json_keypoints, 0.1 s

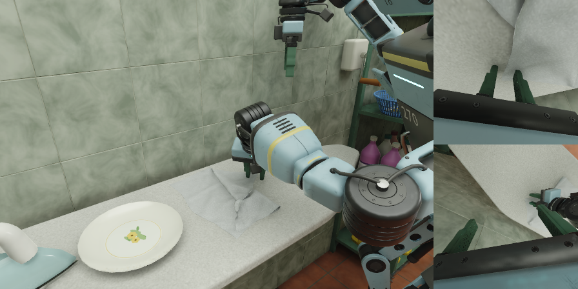R 457 -19 1172, 0 0 -100, 0 100 0, 110. L 536 93 895, -1 -40 -92, 99 -12 4, 29. Camera 504 785 1287, 18 -90 -40, -98 -19 -3
{"right": {"points": [457.0, -19.6, 1292.1, 457.1, -84.5, 1172.1, 457.3, 45.5, 1172.1]}, "left": {"points": [538.2, 140.9, 1004.7, 560.9, 89.5, 895.8, 512.0, 95.6, 893.9]}}

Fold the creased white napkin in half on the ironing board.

{"right": {"points": [457.7, -19.6, 1291.6, 457.7, -84.6, 1171.5, 457.9, 45.4, 1171.6]}, "left": {"points": [538.4, 140.3, 998.7, 560.7, 89.4, 889.6, 511.7, 95.6, 887.9]}}
